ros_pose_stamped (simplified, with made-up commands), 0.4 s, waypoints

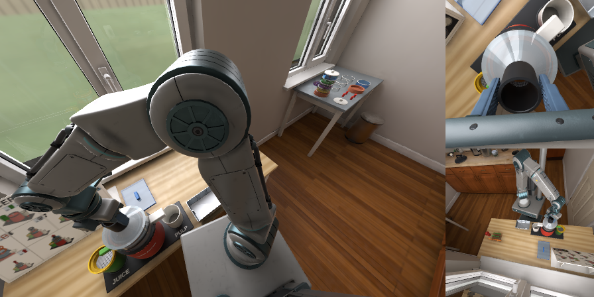R 248 372 287, 1 -1 -100, -42 -91 0, 52. Base. Camera -4 121 774, 61 -26 -75, -39 -92 0
pose: {position: {x: 0.2476, y: 0.3720, z: 0.2867}, orientation: {x: 0.976, y: -0.217, z: 0.006, w: 0.003}}
gripper: {position: 0.0522}
base: {forward: 0.0000, left: 0.0000, turn_left: 0.000}

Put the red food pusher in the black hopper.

pose: {position: {x: 0.2464, y: 0.3712, z: 0.2909}, orientation: {x: 0.974, y: -0.226, z: 0.008, w: -0.001}}
gripper: {position: 0.0682}
